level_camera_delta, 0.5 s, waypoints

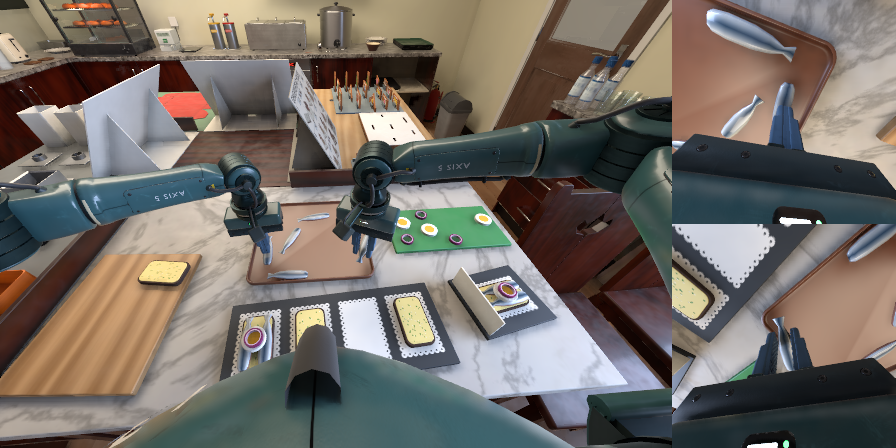R 59 405 326, 0 100 1, -93 -1 37, 19. L -171 445 365, 1 100 1, -99 1 -16, 0. Base. Camera 468, 0 71 71, 100 0 0

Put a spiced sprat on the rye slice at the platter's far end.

R525500459499606500495 L501479505500500500500 B500500500
